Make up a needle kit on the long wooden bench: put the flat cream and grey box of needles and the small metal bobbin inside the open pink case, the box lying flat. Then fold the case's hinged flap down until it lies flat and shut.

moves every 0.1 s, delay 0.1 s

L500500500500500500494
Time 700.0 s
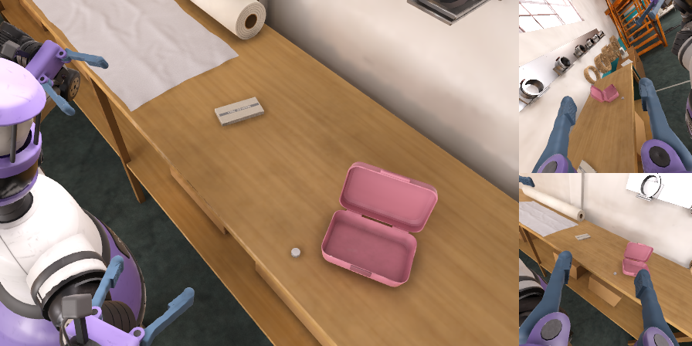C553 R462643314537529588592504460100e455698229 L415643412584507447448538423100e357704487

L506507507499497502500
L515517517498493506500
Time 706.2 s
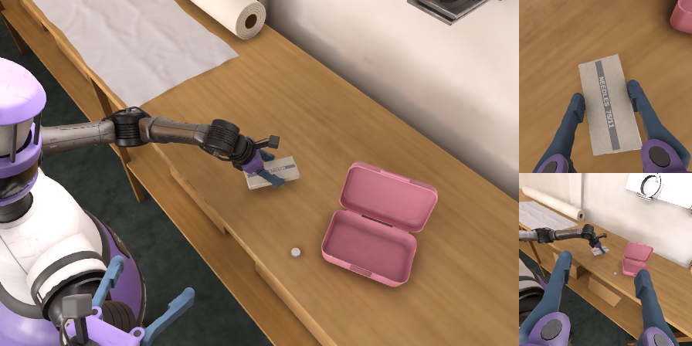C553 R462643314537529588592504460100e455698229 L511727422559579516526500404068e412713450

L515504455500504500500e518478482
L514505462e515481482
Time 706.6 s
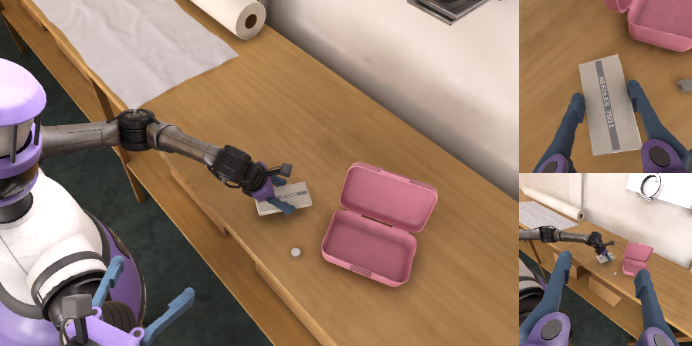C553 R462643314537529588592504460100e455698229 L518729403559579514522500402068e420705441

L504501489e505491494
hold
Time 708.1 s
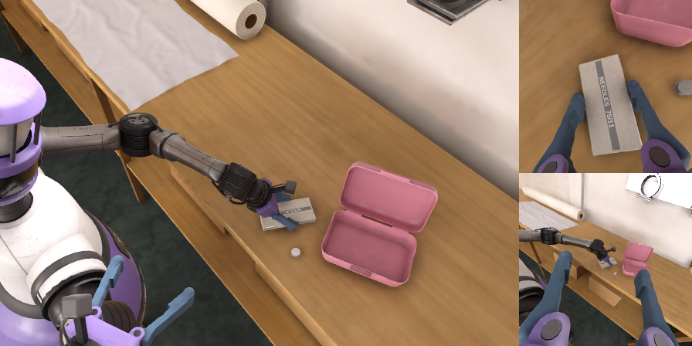C553 R462643314537529588592504460100e455698229 L520737399559579512521500402068e422705437

hold
hold
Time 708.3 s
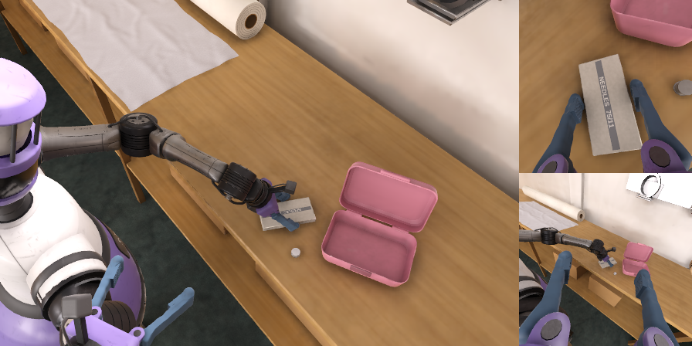C553 R462643314537529588592504460100e455698229 L520737399559579512521500402082e422705437

R502500502500501500500 L500497500
R513500513497505503500 L500484500
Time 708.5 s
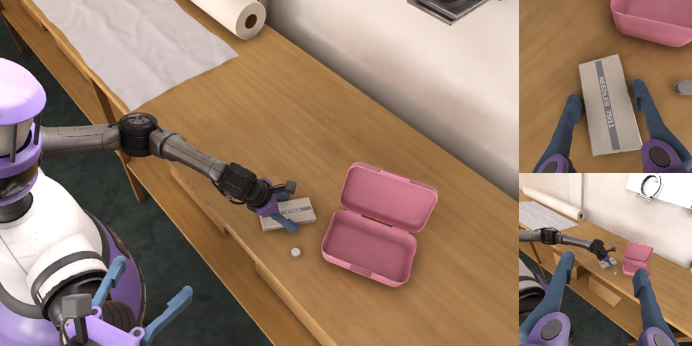C553 R462643314537529588592504460094e455698229 L520737399559579512521500402082e422705437

R522501524495508505500 L500471501
R521502524496508505500e523472506 L496474505
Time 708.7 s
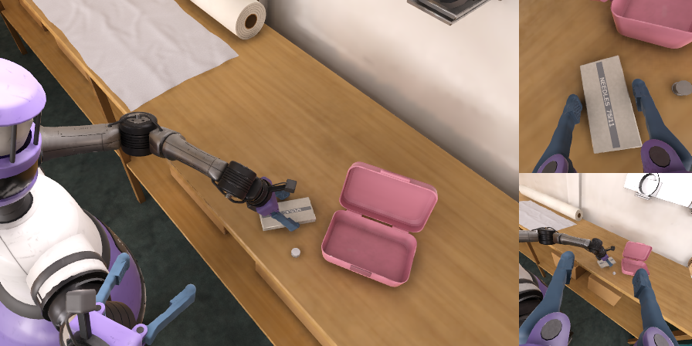C553 R465643316539531586590505457094e456694229 L520734399559579512521500402082e422703437

R516502517497507503500e527479509 L492484508
R513501513497506503500 L491489510
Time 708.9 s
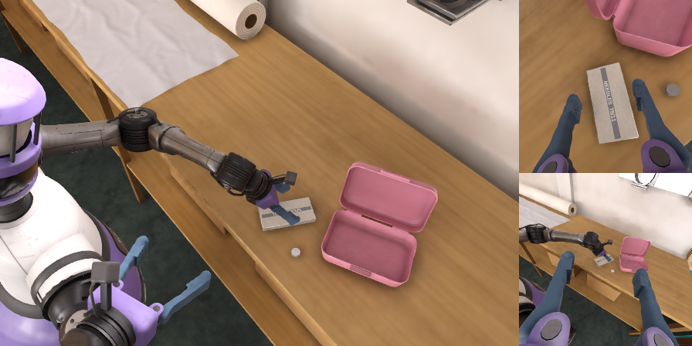C553 R470644322543536583587507451094e461688230 L519728400559579512521500402082e423700438

R512502513497505503500 L490490510
R512502514497505502500 L490490510
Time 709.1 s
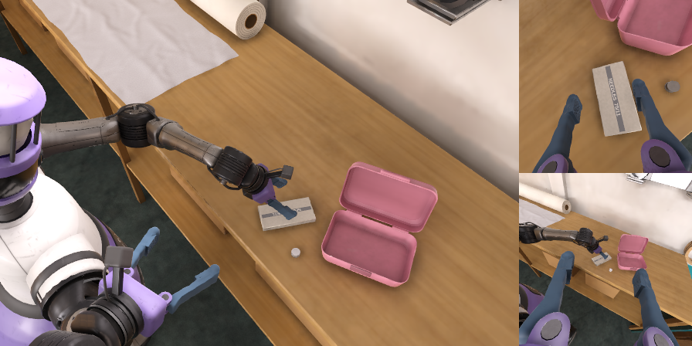C553 R473644324546539580585508447094e467683233 L517726402560579512521500402082e422700441

R513503515498506503500e517484511 L489490511
R516505518498507504500e491477498 L487489514
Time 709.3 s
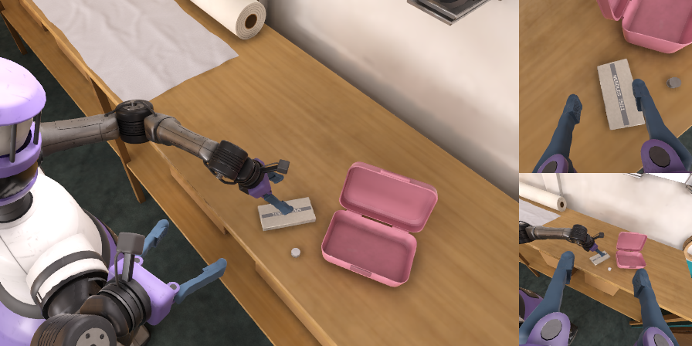C553 R475644328548542577582508444094e472680235 L515723404560579512521500402082e420699444

R518507521496507504500 L484488516
R517508522495508504500 L481487517
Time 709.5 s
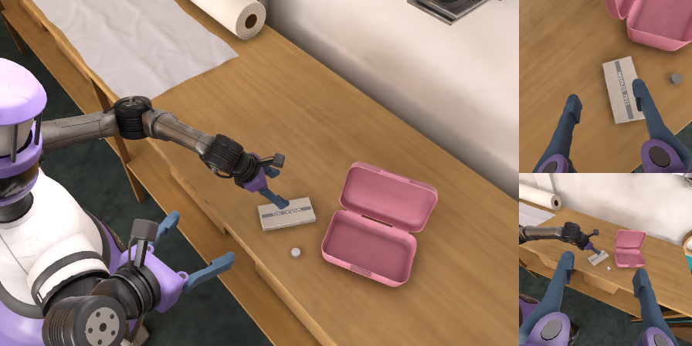C553 R479646331551545574579510439094e471675235 L512721407560579512521500402082e418699448

R520512526495509505500 L478485522
R526520532494512507500 L473482528
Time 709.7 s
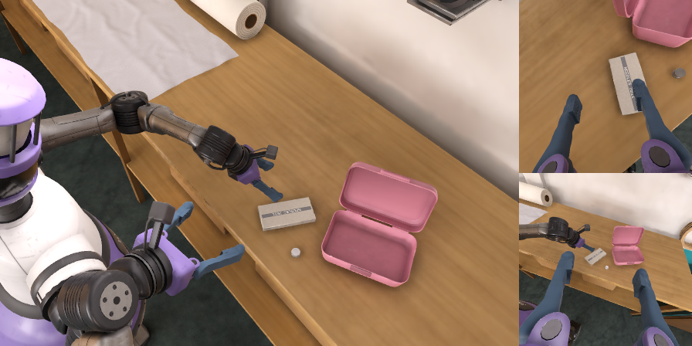C553 R483647336554549568575510434094e463665233 L508718411560579512521500402082e416698452

R527528536494513508500 L469480532
R524533536494513507500 L467480534
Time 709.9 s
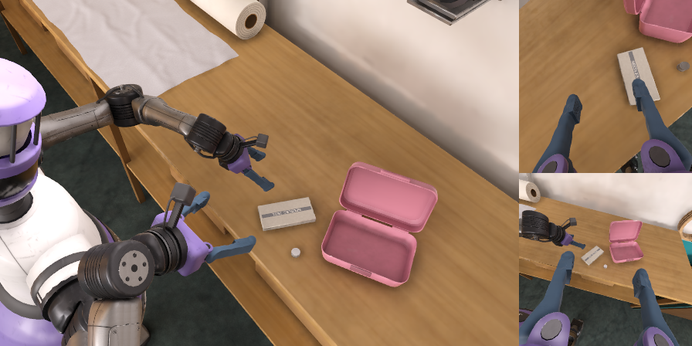C553 R489651343557555561568510427094e456652236 L502714417560579512521500402082e411698458

R522538534494512507500e500442545 L467480534
R520540533494511506500e520456550 L467480533
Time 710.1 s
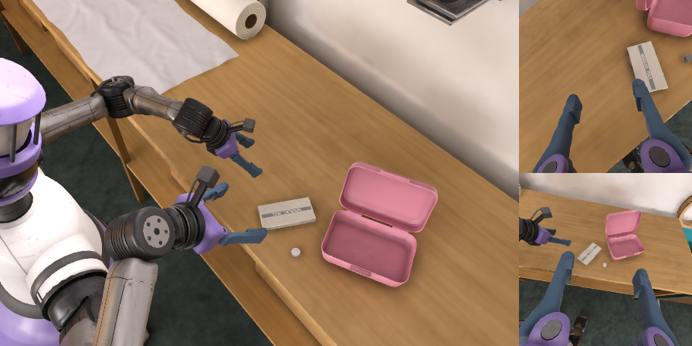C553 R494659351559561552560510420094e453636244 L495709424560579512521499402082e405697465

R518542532495510506500e534469553 L467480533
R515543532496509506500e540479555 L467479533500499500500
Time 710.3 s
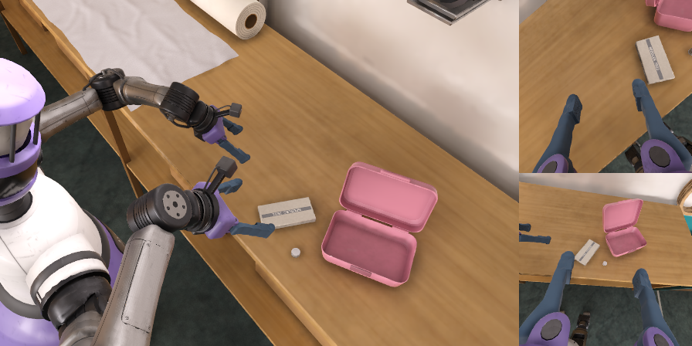C553 R498667359560567544552508415094e457626255 L487705431560579512521499402082e399696471

R514543531496509505500e543489556 L469480531
R514543531496508504500e544499557 L472483527501500500500
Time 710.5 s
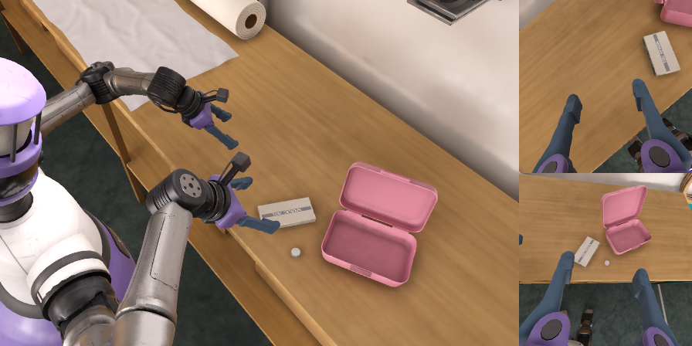C553 R501677366560571537546507411094e465621267 L480700439560579513521499402082e392695476

R515543531496507504500e544508555 L478487522
R515544530497507504500e544517553 L483490517
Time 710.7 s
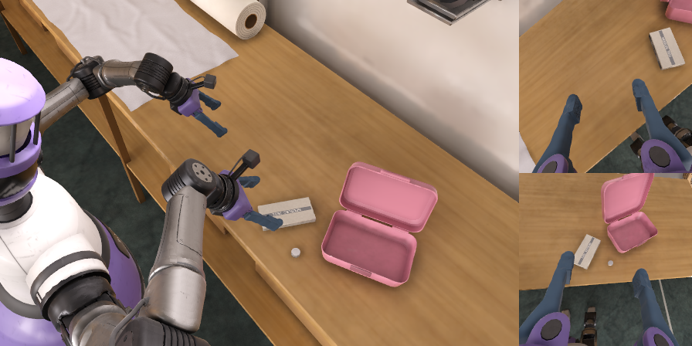C553 R504686373560574531540506408094e475620280 L473696445561579513521500402082e385694480

R515544529497507504500e542525551 L488494511
R514544529497507503500e538532549
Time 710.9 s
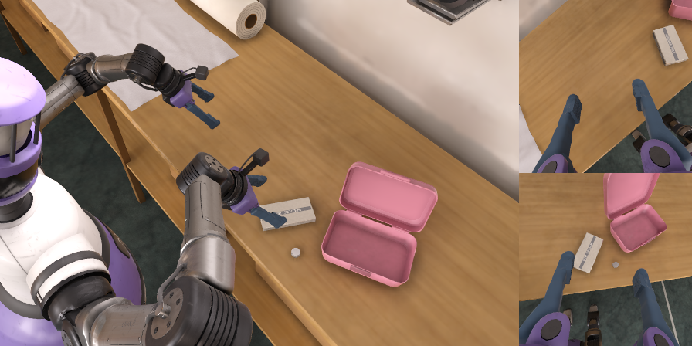C553 R507696380559577525535504406094e485624292 L469694449560579513521500402082e381693482

R514543529497506503500e537541543 L499500501
R513540527497505503500e536551535
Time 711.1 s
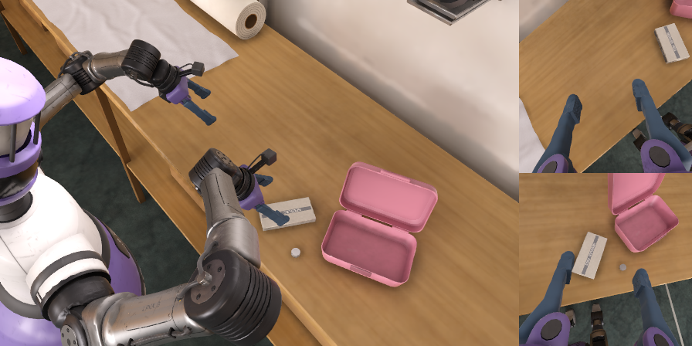C553 R510706386558579520529503404094e493630303 L468693450560579513521500402082e380693483

R511534522498504502500e531553527
R509527518499503501500e524549519
